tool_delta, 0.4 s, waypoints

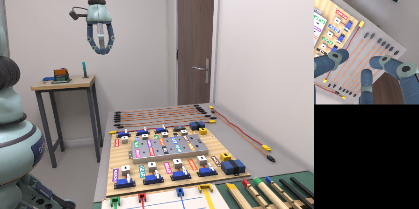R -201 40 781, 0 100 0, -26 0 97, 27, tips 0 -37 147, 12 7 147, -12 7 147. Base. Camera 367, -1 31 95, 100 4 0

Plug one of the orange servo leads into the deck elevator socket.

R499500500500500500499t500500500i500500500m500500500 B592514457
